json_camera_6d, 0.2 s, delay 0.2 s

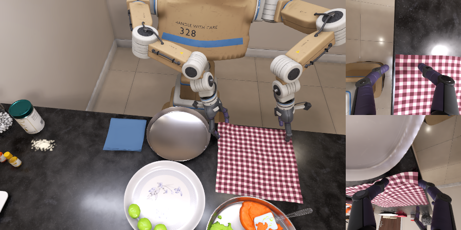R 199 54 1007, 41 72 56, 53 -69 49, 65, tips 0 -41 146, 0 41 146. L 447 64 998, 28 69 67, -3 71 -71, 65, tips 0 41 146, 0 -41 147. Camera 867, 0 -59 -81
{"right": {"position": [0.199, 0.054, 1.007], "rotation": [-0.740, -0.094, 0.666, 0.532, -0.688, 0.494], "gripper": 0.065, "thumb": [0.000, -0.041, 0.146], "index": [0.000, 0.041, 0.146]}, "left": {"position": [0.447, 0.064, 0.998], "rotation": [0.960, -0.178, -0.217, -0.030, 0.706, -0.708], "gripper": 0.065, "thumb": [0.000, 0.041, 0.146], "index": [0.000, -0.041, 0.147]}}

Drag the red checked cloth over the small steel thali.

{"right": {"position": [0.201, 0.050, 1.008], "rotation": [-0.770, -0.057, 0.635, 0.476, -0.714, 0.513], "gripper": 0.065, "thumb": [0.000, -0.042, 0.146], "index": [0.000, 0.041, 0.146]}, "left": {"position": [0.448, 0.062, 0.999], "rotation": [0.960, -0.178, -0.217, -0.029, 0.706, -0.708], "gripper": 0.065, "thumb": [0.000, 0.041, 0.146], "index": [0.000, -0.041, 0.146]}}
